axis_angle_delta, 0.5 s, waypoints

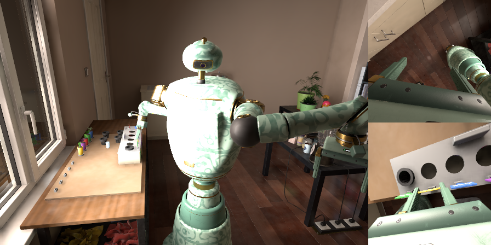R -18 -558 153, 31 -12 -94, -71 -69 -14, 49. L 212 580 392, 0 0 -100, 0 -100 0, 110. Base. Camera 951 556 772, -76 -56 -33, -60 80 1

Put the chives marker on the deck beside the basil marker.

right position: 0.0 -0.2 -0.3; rotation: -0.94 -0.34 0.00 3.7; gripper: 4.4
left position: 0.0 0.0 0.0
base: 0.0 0.0 0.0
